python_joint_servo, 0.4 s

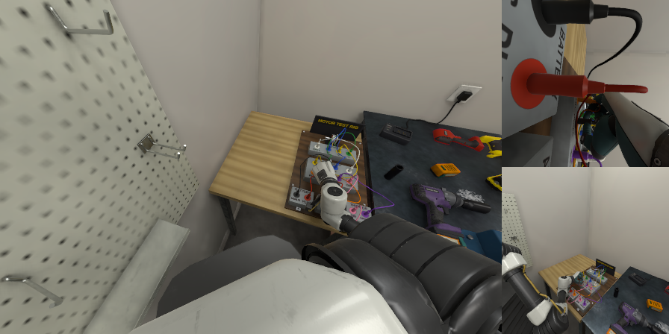R joints -37 43 109 -46 -46 44, 323 -494 62, 21 -78 -59, 98 13 18, 0, tips 13 37 106, 19 55 108, 7 45 62, -10 43 56, -22 42 51. Torso joints 422. Base. Head -22 53. Camera 61 -34 666, 55 -22 -81, -37 -93 0
arm.servo_j([-0.651, 0.753, 1.908, -0.800, -0.804, 0.761])
arm.gripper.move(0.000)
arm.move_thumb(0.013, 0.037, 0.106)
arm.move_index(0.019, 0.055, 0.108)
arm.move_middle(0.007, 0.045, 0.062)
arm.move_ring(-0.010, 0.043, 0.056)
arm.move_little(-0.022, 0.042, 0.051)
torso.move(0.422)
base.move(0.000, 0.000, 0.000)
head.move(-0.382, 0.931)

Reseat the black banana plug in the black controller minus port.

arm.servo_j([-0.617, 0.708, 1.928, -0.770, -0.857, 0.696])
arm.move_thumb(0.021, 0.063, 0.088)
arm.move_index(0.024, 0.031, 0.089)
arm.move_middle(0.007, 0.045, 0.063)
arm.move_little(-0.022, 0.042, 0.050)
base.move(0.000, 0.000, -0.001)
